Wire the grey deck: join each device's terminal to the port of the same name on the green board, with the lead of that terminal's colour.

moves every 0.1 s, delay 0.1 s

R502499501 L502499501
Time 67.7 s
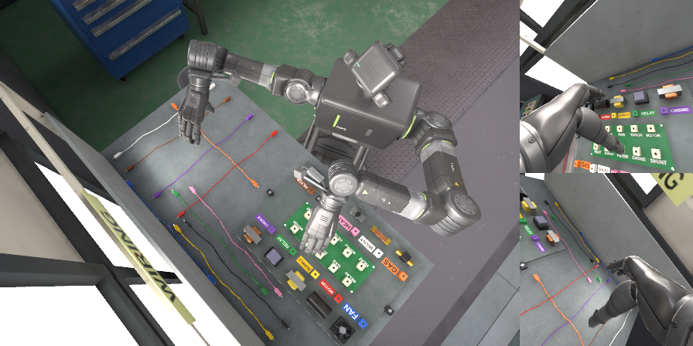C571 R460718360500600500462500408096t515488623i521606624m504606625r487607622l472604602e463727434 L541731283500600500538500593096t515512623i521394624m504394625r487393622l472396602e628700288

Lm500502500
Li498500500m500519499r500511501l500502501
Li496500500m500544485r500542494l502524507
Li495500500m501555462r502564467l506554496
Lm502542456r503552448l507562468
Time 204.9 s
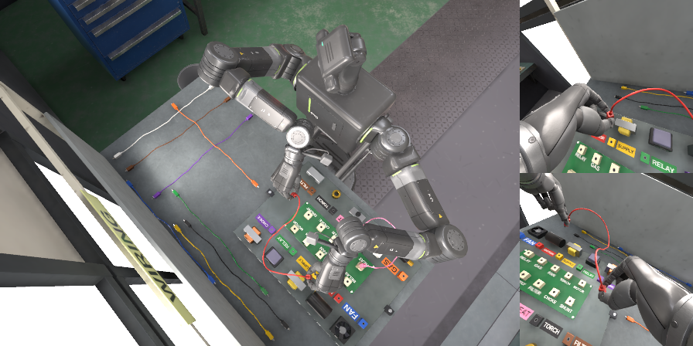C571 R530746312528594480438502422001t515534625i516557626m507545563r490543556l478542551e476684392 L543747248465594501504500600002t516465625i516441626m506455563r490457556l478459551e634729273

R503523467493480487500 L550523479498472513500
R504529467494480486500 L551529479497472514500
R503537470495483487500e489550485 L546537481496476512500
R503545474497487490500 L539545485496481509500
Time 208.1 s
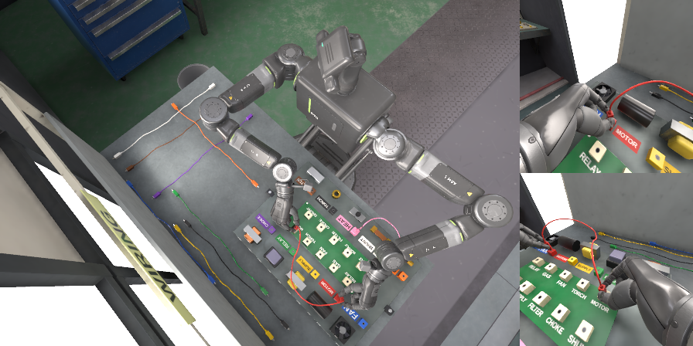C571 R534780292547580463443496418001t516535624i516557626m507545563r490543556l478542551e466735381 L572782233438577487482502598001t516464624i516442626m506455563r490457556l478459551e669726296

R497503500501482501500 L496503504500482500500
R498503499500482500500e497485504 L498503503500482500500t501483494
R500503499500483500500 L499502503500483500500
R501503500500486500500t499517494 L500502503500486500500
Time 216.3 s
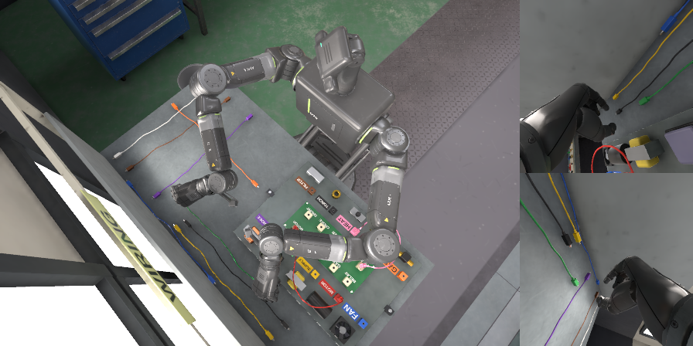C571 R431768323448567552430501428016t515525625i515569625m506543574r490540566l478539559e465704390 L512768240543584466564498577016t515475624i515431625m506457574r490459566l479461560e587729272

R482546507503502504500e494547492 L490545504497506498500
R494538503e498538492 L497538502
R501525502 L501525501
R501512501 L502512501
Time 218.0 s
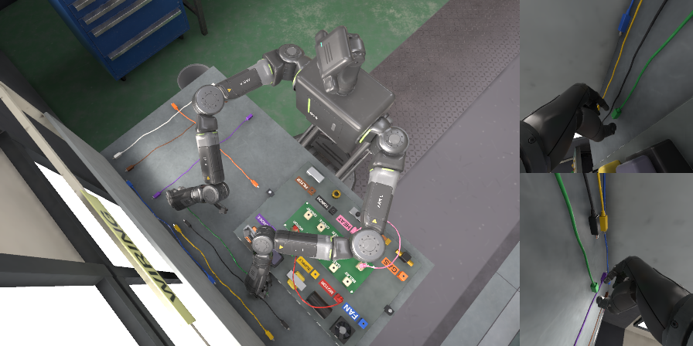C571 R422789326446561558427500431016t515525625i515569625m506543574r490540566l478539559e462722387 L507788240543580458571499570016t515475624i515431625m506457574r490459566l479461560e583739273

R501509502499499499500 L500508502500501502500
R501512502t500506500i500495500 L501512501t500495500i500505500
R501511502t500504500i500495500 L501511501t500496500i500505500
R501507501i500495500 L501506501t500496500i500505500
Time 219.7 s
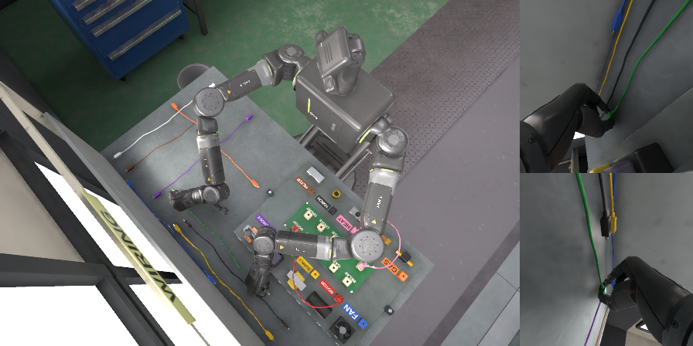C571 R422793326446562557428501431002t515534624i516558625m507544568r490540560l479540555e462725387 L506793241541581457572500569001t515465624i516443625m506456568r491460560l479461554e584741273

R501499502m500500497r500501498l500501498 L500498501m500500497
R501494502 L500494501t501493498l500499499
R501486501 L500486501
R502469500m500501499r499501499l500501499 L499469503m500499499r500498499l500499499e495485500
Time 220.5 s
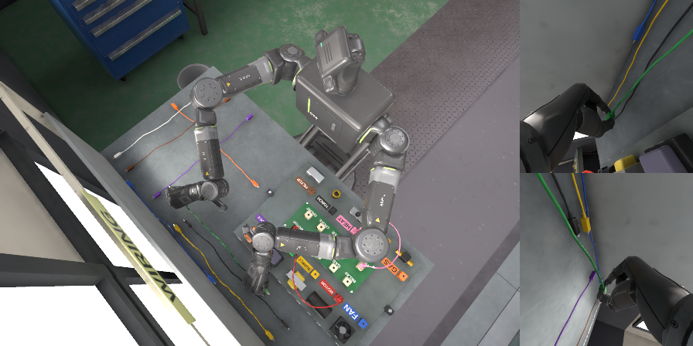C571 R424776325446562556428500430002t515534624i516558625m507545564r490541557l478541551e462715390 L505775242540581458572501569002t515466624i516442626m506455564r490457557l478459551e584732273

R514433491489504490500e507473504 L492434510511504510500e499476502
R515441493484506486500e503480507 L494442509516506515500e506482500
R515453494480507483500e500487510 L496454508520507517500
R514467496478508481500 L499468505523507519500t501492498i501509497
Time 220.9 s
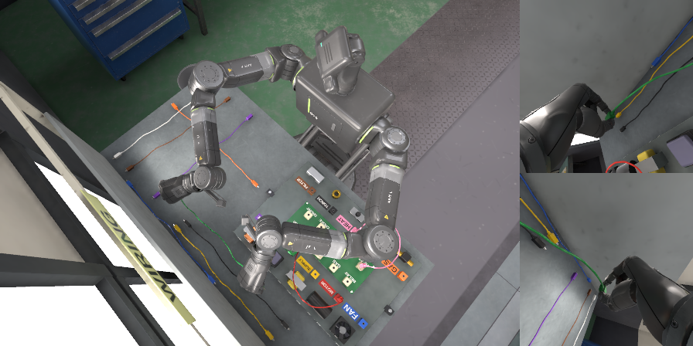C571 R429750321458577548425500434002t515534624i516558625m507545564r490543557l478541551e464702394 L501750246526591469576500565002t515466624i516442626m506455564r490457557l478459551e586722273

R512481499477508482500 L499483503523508518500t501493498i501508497
R513492498478508484500 L498493503522507517500t501492498i501509497
R514497496480507486500 L495498506519506514500t501493498i501507498
R512499496486504490500 L496500507514504510500
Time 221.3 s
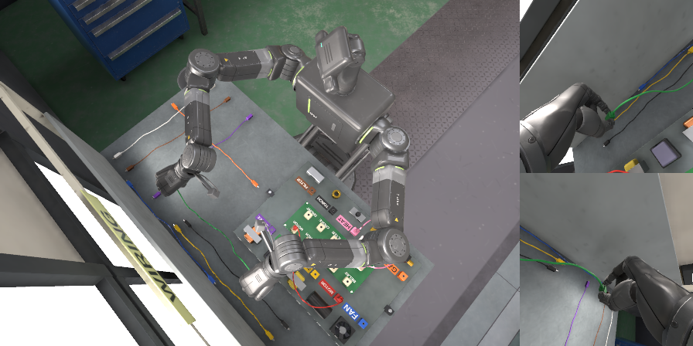C571 R435741318483596523418499443002t515534624i516558625m507545564r490543557l478541551e460701402 L499741248501600499582500557002t515466624i516442625m506455564r490457557l478459551e592724271

R507499498492502494500 L498500505508502505500
L500499503503501502500
hold
hold
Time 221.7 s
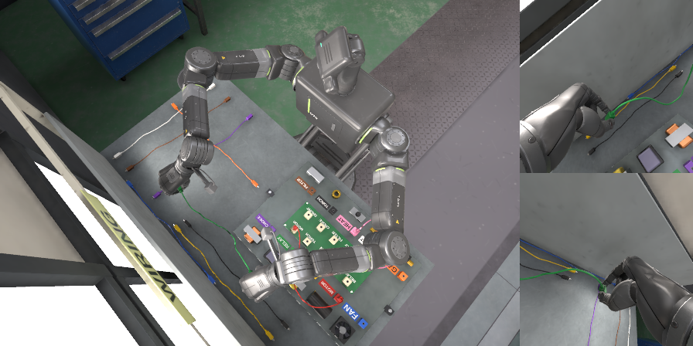C571 R439741316494599510415500447002t515534624i516558625m507545564r490543557l478541551e458702404 L498741250492599513585500553002t515466624i516442626m506455564r490457557l478459551e593727270

hold
R501500501
hold
R501500501 L501501502
R501500501
L500500501
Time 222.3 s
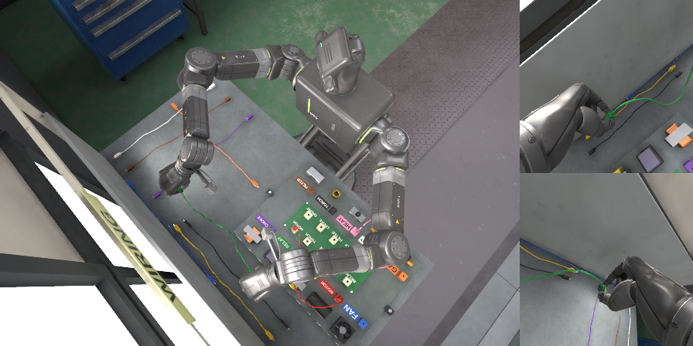C571 R439741316494599510415500447002t515534624i516558625m507545564r490543557l478541551e458702404 L498741251492599513585500553002t515466624i516442626m506455564r490457557l478459551e594727270

L500499501
hold
hold
B499501504
B495504515
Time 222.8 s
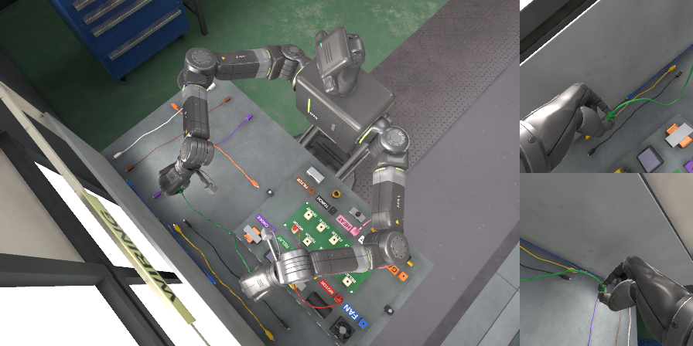C571 R439741316494599510415500447002t515534624i516558625m507545564r490543557l478541551e459703404 L498741250492599513585500553002t515466624i516442626m506455564r490457557l478459551e593727270

B488508531
B482512547
R506497501 B477516560
B475518568
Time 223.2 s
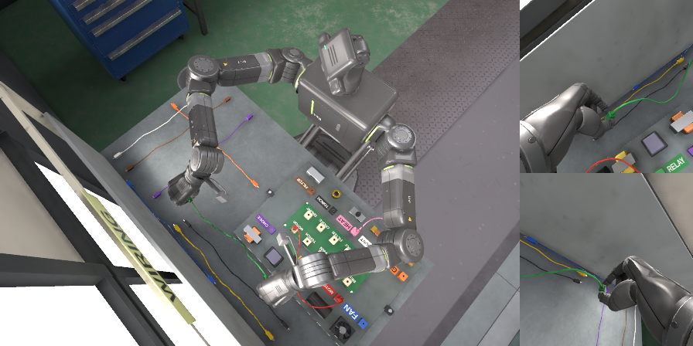C571 R450741306493599510420500440002t515534624i516558625m507545564r490543557l478541551e463702396 L514741246492599512580499559002t515466624i516442626m506455564r490457557l478459551e609727273

B473518572
B474517571
B476516566
B479513557
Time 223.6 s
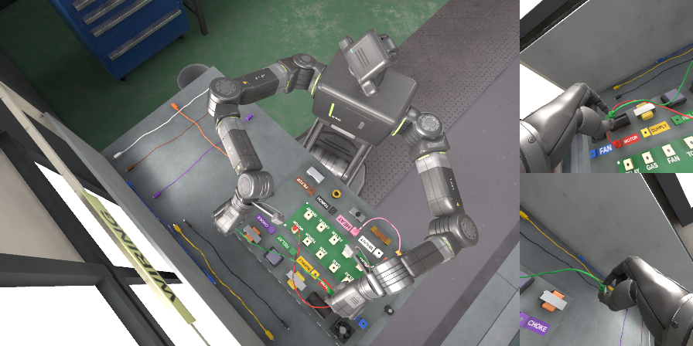C571 R486741285491599508433500425002t515534624i516558625m507545564r490543557l478541551e480702375 L560741238489599511567500574002t515466624i516442626m506455564r490457557l478459551e647727284

B484511545
B490507528
hold
hold
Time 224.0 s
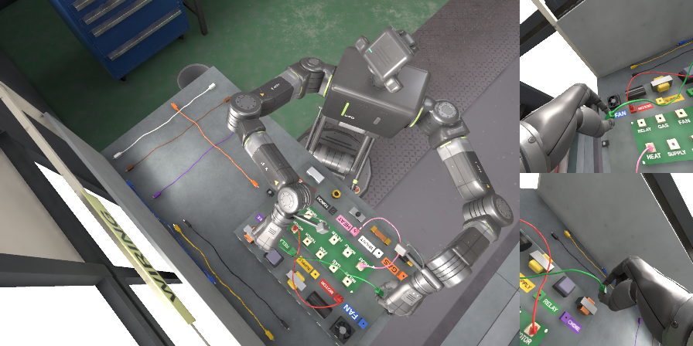C571 R511740275490599507444500417002t515534624i516558625m507545564r490543557l478541551e493702364 L591741239487599509556500583002t515466624i516442626m506455564r490457557l478459551e670727296

hold
hold
R502498503499500500500
hold
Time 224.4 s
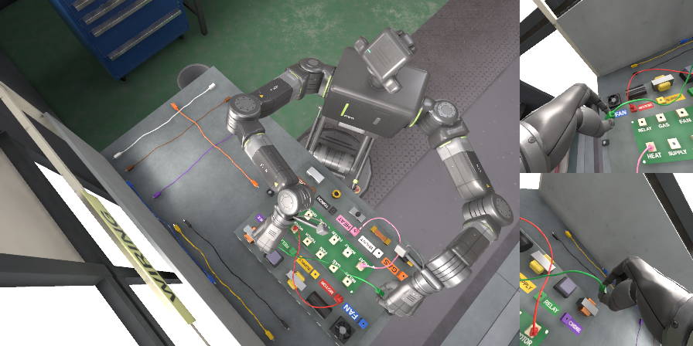C571 R510741275490599507444500417002t515534624i516558625m507545564r490543557l478541551e492703364 L590741239487599509556500583002t515466624i516442626m506455564r490457557l478459551e670727296

hold
hold
hold
hold
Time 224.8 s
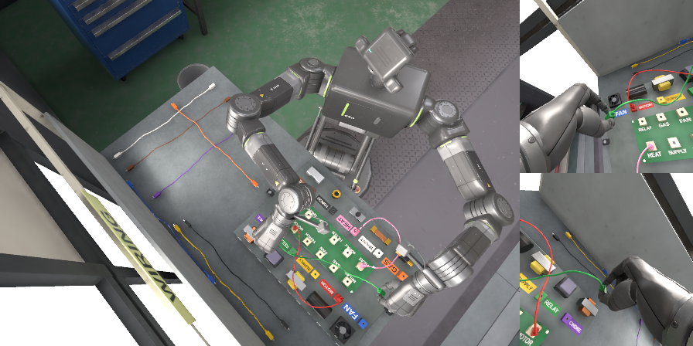C571 R510741275490599506444500417002t515534624i516558625m507545564r490543557l478541551e492703364 L590741239487599509556500583002t515466624i516442626m506455564r490457557l478459551e670727296

hold
hold
R502499502499501498500 L500500502501500502500
R504500502497501496500 L498500503503501504500
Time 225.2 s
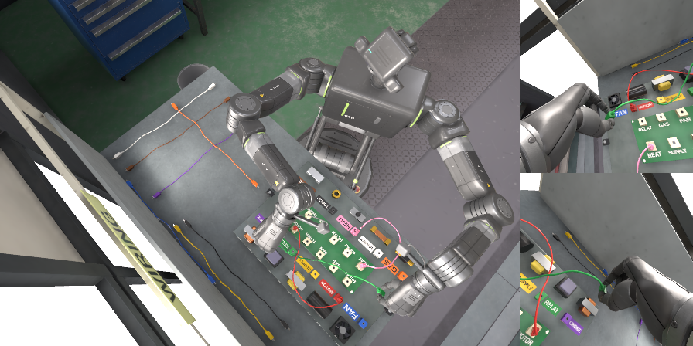C571 R511741275490599506444500417002t515534624i516558625m507545564r490543557l478541551e492703364 L590741239487599509556500583002t515466624i516442626m506455564r490457557l478459551e670727296

R509501502493503491500 L496501504506503509500
R513502501489505486500 L493502505509505514500
R517505501486506481500 L491506505513506519500
R520510501485506480500 L490511505514507520500
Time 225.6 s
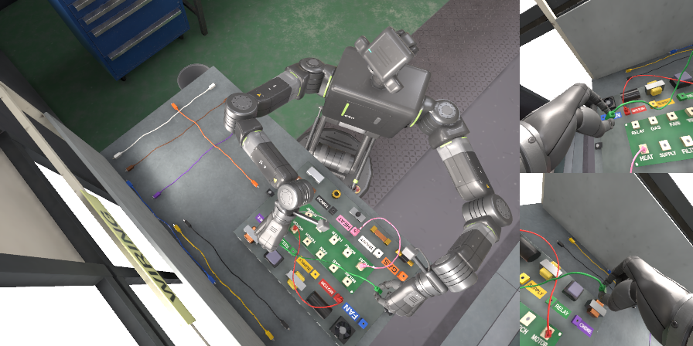C571 R514741275502600497440499420002t515534624i516558625m507545564r490543557l478541551e489705366 L588741240476596518559500580002t515466624i516442626m506455564r490457557l478459551e671730296

R521517501484506480500 L489518506515507520500
R522524501483506480500e485528509 L490524506515507520500
R522535502483506481500e487533507 L490534506515507519500
R522545502484506483500t502508498m500500499r500500499e490540504 L490543506514507517500
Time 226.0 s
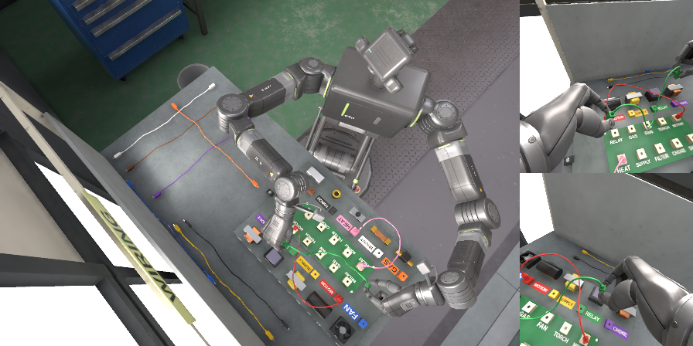C571 R524747273527592474433499425002t515534624i516558625m507545564r490543557l478541551e482714371 L583748243455580540567501574002t515466624i516442626m506455564r490457557l478459551e670741297

R517553502488505487500e494543501 L491551506511505513500
R510553501492503492500t501507499e498538500 L495551504507502508500t502492498i501508497
R505547502e501530498 L498544504503501503500
R502537502e503523497 L500534503
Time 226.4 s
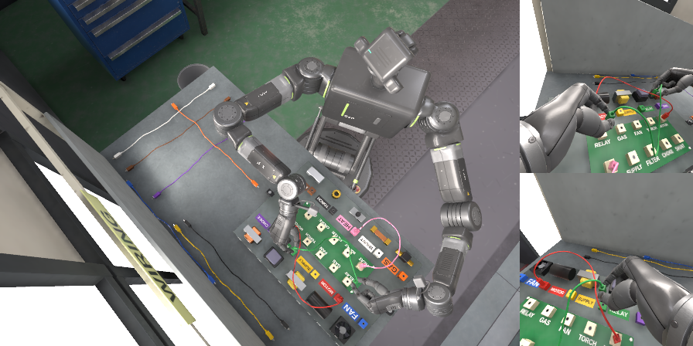C571 R531767272541580456428498430002t516534624i516558625m507545563r490543556l478541551e479729373 L579766245445562555572502569002t515466624i516442626m506455564r490457557l478459551e667755299

R500523502e503515497 L500521502i501507498
R500511501e503508496 L500510501
R500504501e502503497 L501503502
L501501502
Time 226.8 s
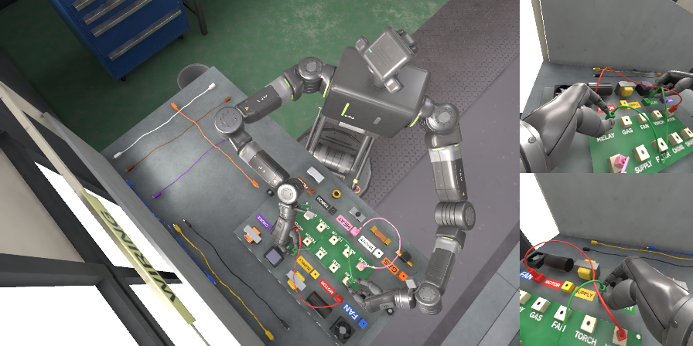C571 R532778273541579455428498430002t515534625i516558625m507545563r490543556l478541551e479736374 L579776245445562556572502569002t515466624i516442626m506455564r490457557l478459551e666760301

hold
hold
hold
R500502501501500499500 L500502502
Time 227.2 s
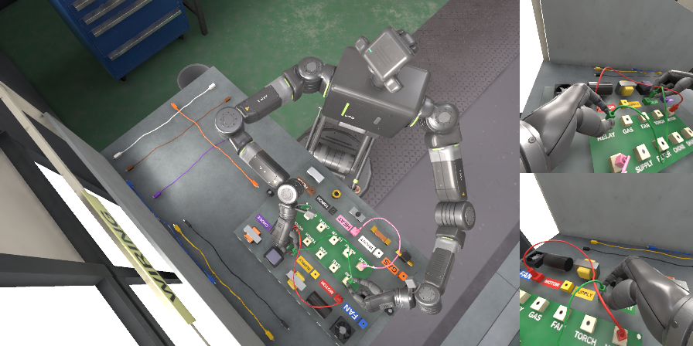C571 R532778273541579455428498430002t515534625i516558625m507545563r490543556l478541551e479735373 L579777245445562556572502569002t516466624i516442626m506455564r490457557l478459551e666760301

R500504501503500498500 L500504502500500501500
R500506501503501498500 L500506502499499501500
R500506501502503499500 L500506502499497501500
R501506502501509499500 L502506503500491500500
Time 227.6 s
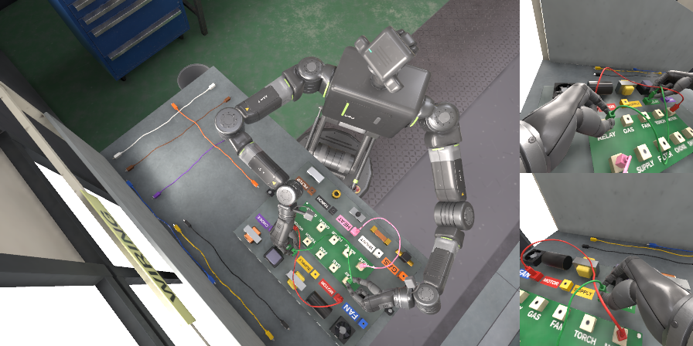C571 R531780272543580457428502431002t515534625i516558625m507545563r490543556l478541551e479736373 L579779245444561556572503569002t516466624i516442626m506455564r490457557l478459551e666761301

R502505503501514500500 L503506503500485500500
R502504503500517500500t500509497i501491497 L503506503500482500500i501509497
R502503502500518500500t501510497i502490497e515504481 L502505503500482500500t500491497i502510496
R502504501500518500500t501513496i502488496 L502504504500483500500t500489496i502512495m500500499r500500499e519500507
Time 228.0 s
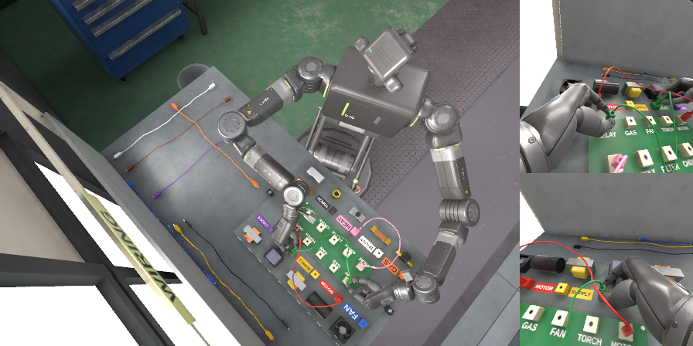C571 R532781273536580451417503444002t515534625i516558625m507545563r490543556l478541551e482738370 L579780245435561545559503581002t517465624i516442626m506455564r490457557l478459551e674764305

R503503502501514500500t501514495i502486495 L502504504500486500500t499487495i502513495
R502503503501503500500t501516495i502484494 L501503503500497499500t499485495i502515495
R499503502500491500500t501517494i503483493 L498504502500509499500t500484494i503516494
R496503501500484500500 L496503501500516499500t500484495
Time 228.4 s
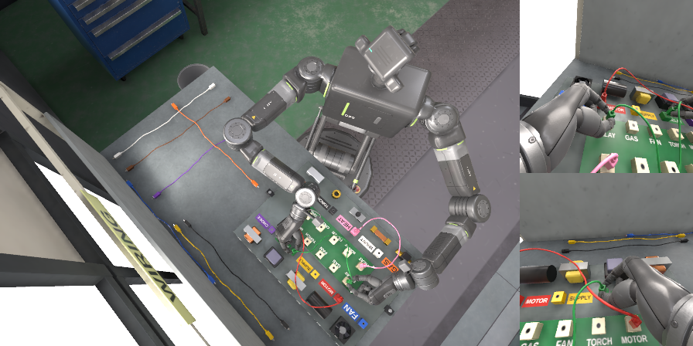C571 R532782273527580446409503459001t515535624i516557625m507545563r490543556l478541551e486738365 L580781245428561533544504590001t517465624i516442625m507455563r490457556l478459551e681764307

R496503500500482500500m500500499l500501500 L495503500501518500500
R498502499501482500500 L497503499500518500500
R499502499501483500500 L498503499500517500500
R499502499500486500500e496496505 L499502501500514499500
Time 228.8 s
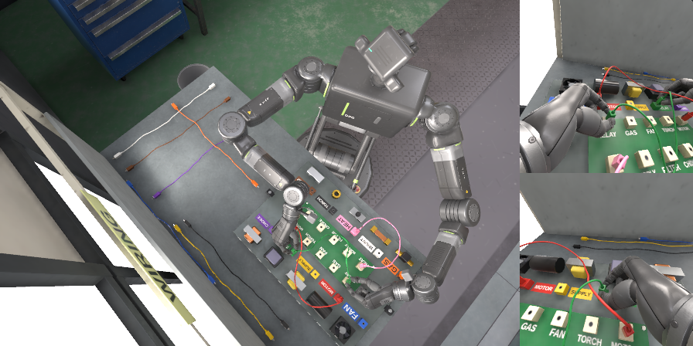C571 R531782273539580453421503439001t516535624i516557625m507545563r490543556l478542551e481738371 L579781245437561549563503577001t517465624i517443625m507455563r490457556l478459551e671763304

R499502500499490500500 L499502502500511499500
hold
R500502502500498500500 Lt498484494
L500502503
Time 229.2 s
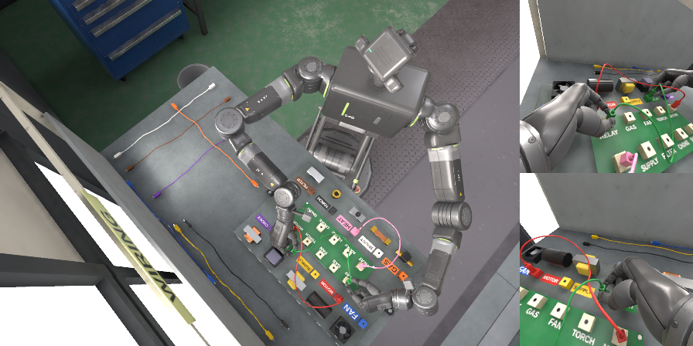C571 R531782272545579459430503429001t516535624i516557625m507545562r490543556l478542551e479736373 L579781245446561557574503567001t518465624i517443625m507455563r490457556l478459551e664761301

hold
Rt501513496i502487496 Lt498488496i501513495
R500501501t500504499i501496499 L500501503t499496499i500504499
R500500501t500499500i500501500 L500500502t500501500i500499500
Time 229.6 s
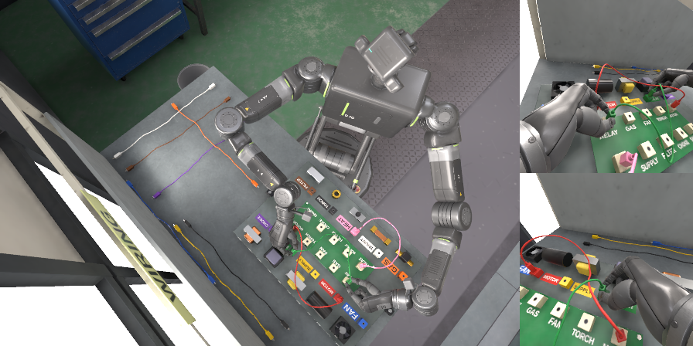C571 R531782272545579459430503428001t516535624i516557625m507545562r490543556l478542551e479736374 L579781245446561557574503567001t517465624i516443625m507455563r490457556l478459551e664761301

Rt500499500 L500500502i501499500
Rt500498500i500502500 Lt500502500i500498500
Rt500498500i499502500 Lt500502500i500498500
R500499502501500501500t500496500i499504500 L500499502499500500500t500503500i499497500
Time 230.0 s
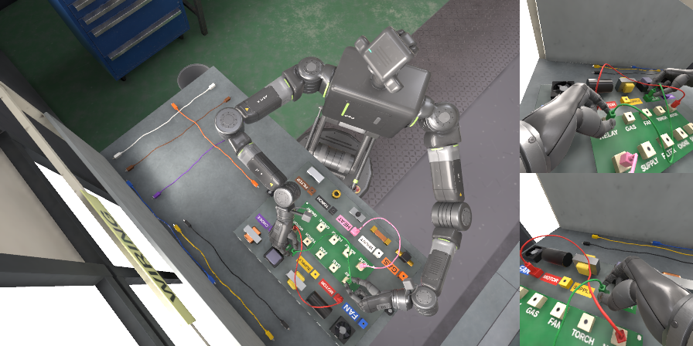C571 R531782272545580460430503428005t516532625i516559625m507545562r490543556l478542551e479736374 L579781245446562557574503567004t517467624i516441626m507455563r490457556l478459551e664761301

R501498501502500503500t500497500m500500501r500500501 L500497503496500497500i500497500
R502497500505499506500t500499500i500503500m500500502r500498504l500500503 L500495504492500492500t499501500i499497500m500502503r500500503l500501502
R503495500508499509500m500499507r500499503l501498505 L499492504487500487500t499501500m500501504r500501504l501502505
R503493500510500512500i500501500m500499505r500497504l501497506 L498490504483500483500m500501508r500502507l500501504
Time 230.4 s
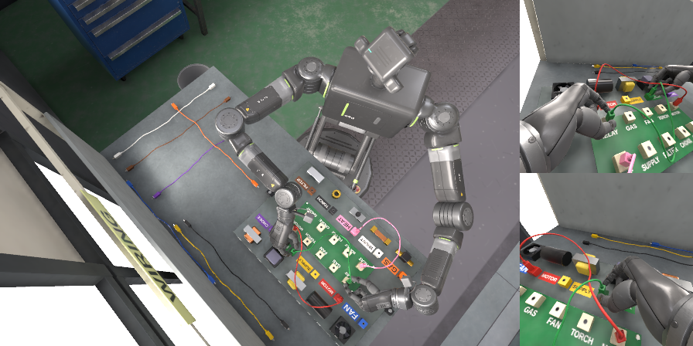C571 R531782272542583463431503428010t515529625i515563625m507545563r490542558l478542552e480735372 L579781245449567554575503567008t517470624i516437626m507455563r490457557l478459552e665760301

R503493500510500513500m499499507r500497504l500499503 L497490505481499482500t499501500r500501504
R503493499511500513500m499500505l500500502 L497491505481499481500m500500503r500499503l500500502e500478493
R503494499511500514500m500500505r500500502l500500502 L497491506482500481500m500500502r500500502
R504493499511500513500m500500502r500500502 L496491505482500482500m500500502r500500502
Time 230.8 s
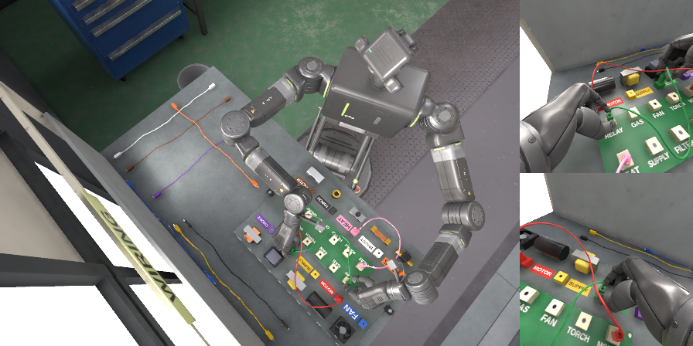C571 R532780272527593476430502428009t516530625i515564626m506543571r490539563l478540557e485728364 L579778246468589534575501567009t516471624i515436626m507457571r490459563l478460556e669752299

R503495500508500510500m500500502r500501501e519488483 L497494505486500486500l500500502
R502496501506500507500r500501501 L498496504490500490500m500500502r500500502
Rr500501501l501500501 Lm500500502r500501501
Lr500501501l501500501
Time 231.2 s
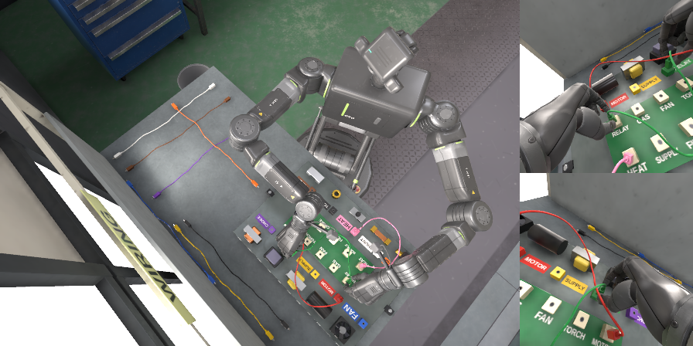C571 R532778272513598488430500428009t516530625i515564626m506543574r490539564l478540559e492722358 L578776246487598514575500567009t516471624i515436626m507457573r490459565l478460558e668746297

Rr500500501
hold
Rt499503500i500497500l500499500 Lt499498500i500503500
R500500501t499506500i500495500 Lt499495500i500506500
Ri501495500
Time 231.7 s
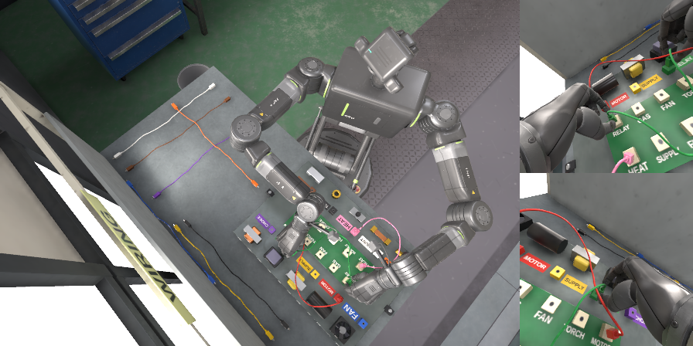C571 R532778272512599489430500428007t515531625i515563626m506544574r490540566l479539560e493721358 L578776246489598513575500567008t515470624i515437626m507457574r490460566l479460559e668746297

R500501501499500500500t500505500i500494500 Lt500496500i501506500
Rt500505500i500494500 L501500502t500496500i501506500
Rt500505500i500496500 Lt500496500i501506500
Rt501504499i501495499 Lt500496500i500500499
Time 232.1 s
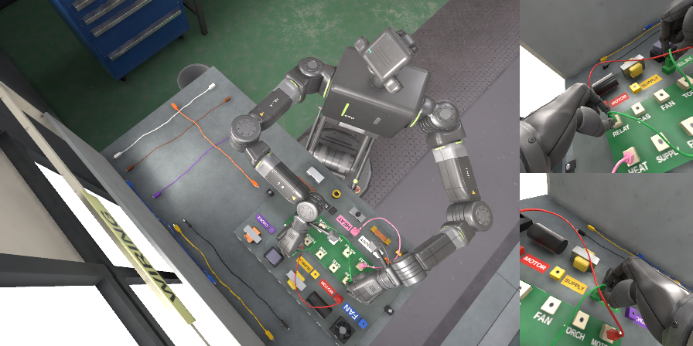C571 R532778272512598488430500428000t515536625i516557626m506544574r490540566l479539560e493722358 L578776246488598513575500567000t515464624i516444626m507457574r490460566l479460559e668746297

Rt501510497i502489497m500500498r500501499l500501499 Lt500499500i500503499
R500501501t501510497m500500497r500500497l500500498 Lt500494498i501509497m500500499
Ri502489497m500500497l501500497 Lt501490496i502514496m500500497r500500497l500500498
Rt501511497i502489496m500500497r500500497l501500497 Lt501489496i502514495
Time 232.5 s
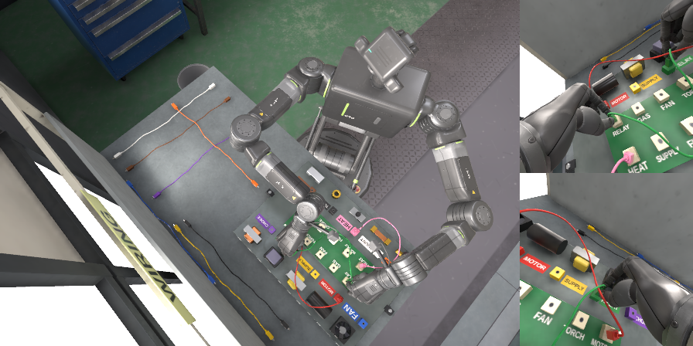C571 R532778272512598488430500428000t515538625i516555626m506544572r490540564l479539558e493722358 L578775246488598513575500567000t515463624i516446626m507457574r490460566l479460559e668746297

Rt501512496i502488495m500500497r500500497 Lt501488496i502514495m500500497r500500497l501500497
Rt501513496i502486495m500500497r500500497l500500498 Lt501487496i502514495m500500497r500500497
Rt501514495i502485495m500500497r500500497l500500498 Lm500500497r500500497l501499498
R500502502t501515495m500500497l500501498 L501501502m500500497r500500497l500500498
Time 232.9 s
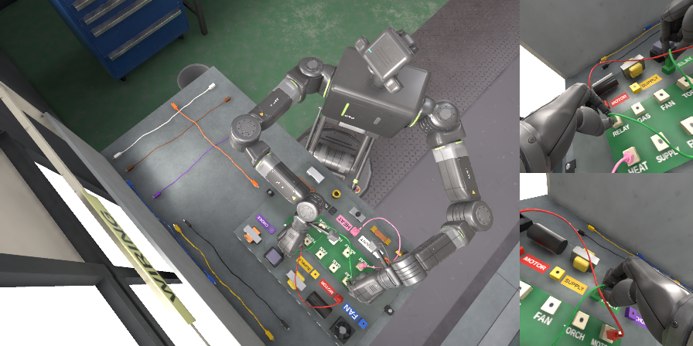C571 R532778272512598488430500428000t515538625i517555626m506544568r490540560l479539555e493722358 L578775246488598513575500567000t515463624i516447626m507457570r490460562l479460556e668746297

R500503503 L501503501
R500505503i502484494m500500497r500501498l500501498 L502505501t502486495i503514494m500500497r500500497l500500498
R500508503 L502508501
R500511503 L502510501m500500497l500499498
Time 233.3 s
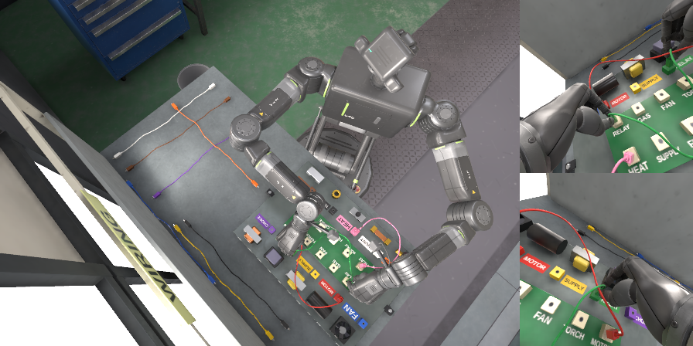C571 R532778272512598487430499428000t515538625i517554626m506544565r490540558l479540553e492722358 L579776246488598513575500567000t515463624i517448626m507457566r490460559l479460554e668746297

R500513502t501516495m500501498r499501499l500501499 L502513501m500499498r500499498l500499498
R499512502 L502514501
R500513503 L502514501
R500514502r500501499l500501499 Lt501487496m500499499r499498499l500499499
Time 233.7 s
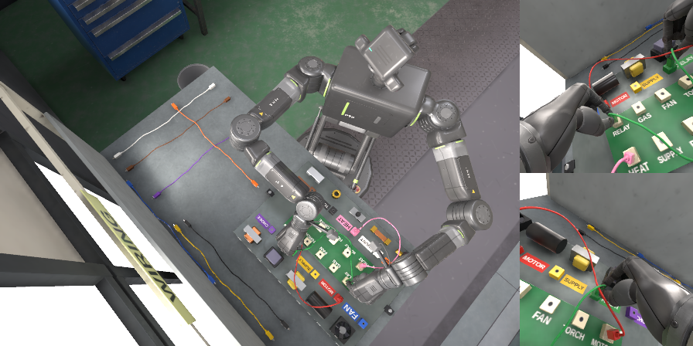C571 R532779272512598486430499428000t515539625i518555626m506545563r490541557l478541552e492723358 L579777246487598512575501567000t515463624i519447626m507456564r491459557l478459551e669747297

hold
hold
R500510502r500501500 L501509502i500514495
R500506502t501509496i501491496m500500503r500500501l501499501 L501505502t501493498i500508497m500501502r500501502l500501501
R500503501t500496499i499504499m500499506r500499506l501498505 L500503502t500504499i498495499m500500506r500502506l501502505
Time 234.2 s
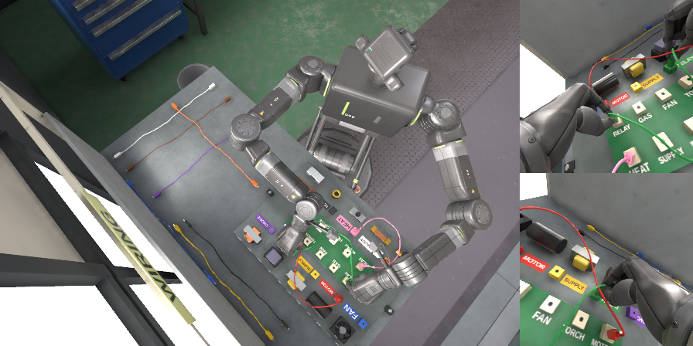C571 R532779272512598486430499428000t515539625i518554626m506545563r490542556l478542551e492723358 L579777246487598513575501567000t515463624i518447626m507455563r490457556l478458551e668747297

R500501501t500488499i498513499m500499510 L501501502t501511500i498485499m499501510l500501506
Rt500487500i498515500m500499508r500499504 L501500502t500512500i497484499l501502507
R501499502t500487500i498513500m500500505r500500502l500500502 L501497502t501511501i498484500m500502504r500500502
R500494503t500494500i499505500m500500502r500500502 L501493502t500504500i499494500m500500502r500500502
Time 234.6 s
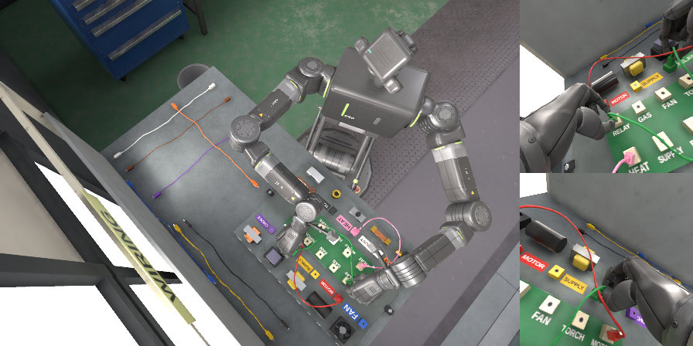C571 R532779272512599488430500428009t515529624i516564625m506543572r490541562l479540556e492723358 L579777245489598514575499567010t515471624i516436625m506456572r490459562l478460557e668747297

R498487505t500499500i499500500m500500501l500500502 L502488501i500500501r500500502
R491477511r500500502e493490508 L507479494499500500500t500499500r500500502l500500501
R482468519501500501500r500500502e487483516 L512470489498500499500r500500502
R473465530503500503500t500501500l500500501e482481523 L509467493496499497500r500500502
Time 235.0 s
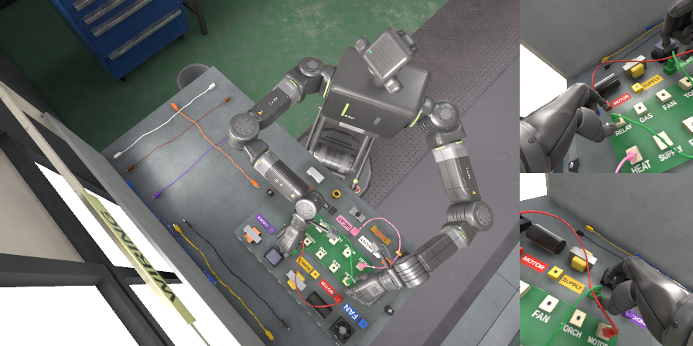C571 R531774274512599488430500428017t515524624i515569626m506543574r490541564l478540558e491720360 L580773244489598513575500566017t515475624i515431626m506456574r490460564l479461559e668745297

R469468539506500506500r500500502e481483526 L500471503494499494500
R467475544509500508500r500499501l500499501e483484526 L490477513492500491500
R467480546511500510500 L483481520491500490500
R467485547512500511500 L479486526489499489500
